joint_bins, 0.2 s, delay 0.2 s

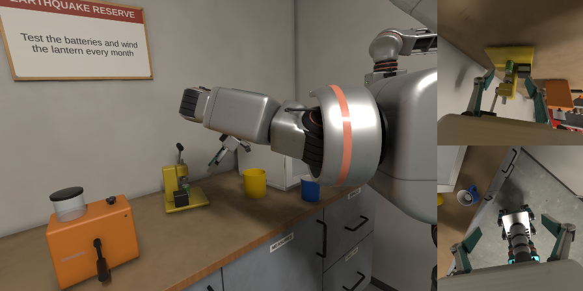R joints 124 10 -91 94 -95 113 -132, 419 10 319, 0 0 -100, 0 -100 0, 144. L joints 126 64 -136 99 -154 125 -95, 488 653 158, -11 66 -74, -99 -17 0, 80. Torso joints 290. Camera -413 406 440, 96 22 -19, 20 -98 -8

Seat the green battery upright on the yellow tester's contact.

done
